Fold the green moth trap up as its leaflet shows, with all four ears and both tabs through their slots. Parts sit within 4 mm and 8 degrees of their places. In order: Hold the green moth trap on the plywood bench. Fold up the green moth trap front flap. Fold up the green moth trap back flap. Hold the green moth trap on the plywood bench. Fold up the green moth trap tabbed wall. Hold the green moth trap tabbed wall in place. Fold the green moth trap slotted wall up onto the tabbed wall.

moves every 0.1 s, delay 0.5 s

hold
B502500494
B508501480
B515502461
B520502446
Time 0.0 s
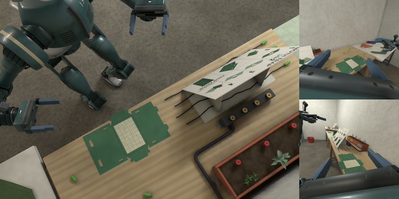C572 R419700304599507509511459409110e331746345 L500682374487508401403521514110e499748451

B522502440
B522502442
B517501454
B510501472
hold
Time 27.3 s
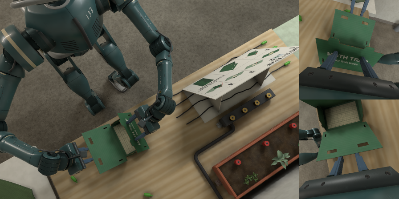C572 R441743270539590519547498412036e353712290 L482744294439572468453499588070e515723384

hold
R499499501
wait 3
R513487507503500494500
R526474515507500488500
R535474520508500486500
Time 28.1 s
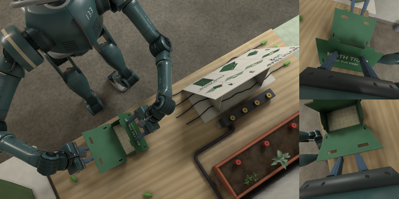C572 R441742270541589520547498412036e353712290 L482744294439572468453499588070e515723384

R537482520507500487500
R538492520506500489500
R539498520505500491500
R535503519502500495500
R531506517
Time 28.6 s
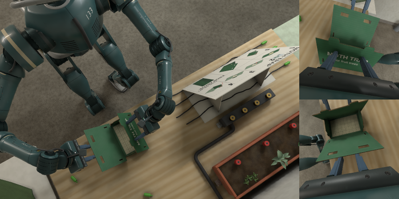C572 R446737273548584524547499412036e355713290 L482744294438572469453499588070e515723384

R525507514500500499500
R521507511
R516507508
R512506506
R508505504
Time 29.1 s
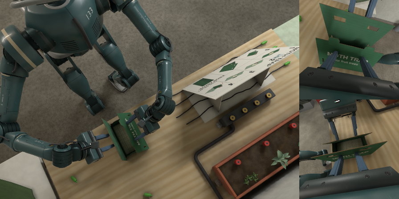C572 R465732284561572532547499412036e365718289 L482744294439572469453499588070e515723384

R507505503
R507505503
R507506503
hold
hold
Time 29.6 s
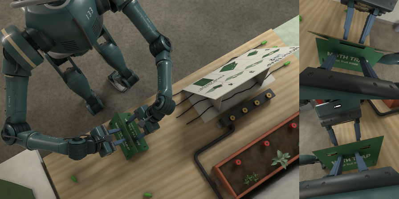C572 R475736289562572532547499412036e373721289 L482744294439572469453499588070e515723384

R504505503
hold
hold
R498502499500500501540 L502497502499500501520
R490497496500500501540 L509492506
R475487489499500501540 L523484514500500500500
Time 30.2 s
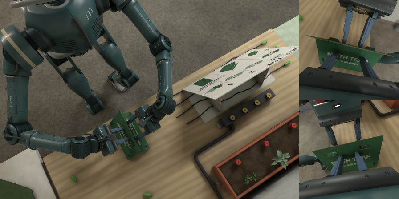C572 R477736290562571532547498412036e374722289 L483744295439573469453499588069e515723385

R461477484499500501540 L531474521501500498500
R454473484498500502500 L533468526502500497500e519488514
R455474488498500503500 L528468527502500497500
R463478491498500504500 L522473522502500497500
R472484493 L516479517501500497500
R484491496500500502500 L509488509
R492496498 L505494504501501499500
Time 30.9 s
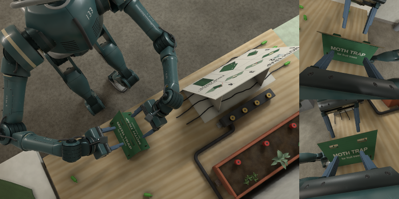C572 R468732286561573532547499412068e367719288 L491738300439573468453499588089e521721388

L502498501
R499500500
hold
hold
hold
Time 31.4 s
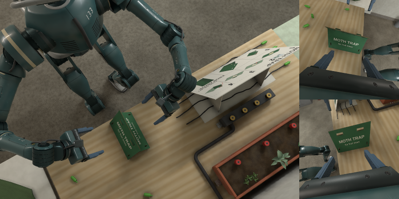C572 R451722282558576529547498412090e355711289 L502725310443577470453500588089e527716394

hold
hold
hold
hold
hold
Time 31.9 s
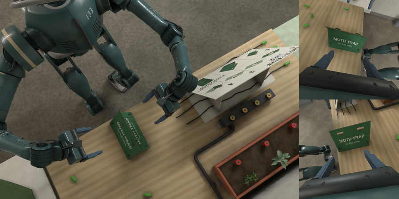C572 R450721282557576529547499412090e355711289 L502725310443577471453499588089e527715393

hold
hold
hold
hold
hold
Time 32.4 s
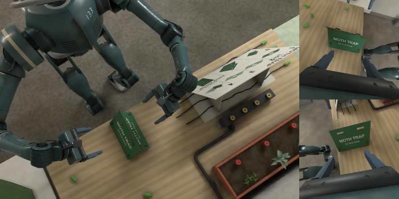C572 R450721282557576529547499412090e355711289 L502725310443577471453499588089e527715393

done
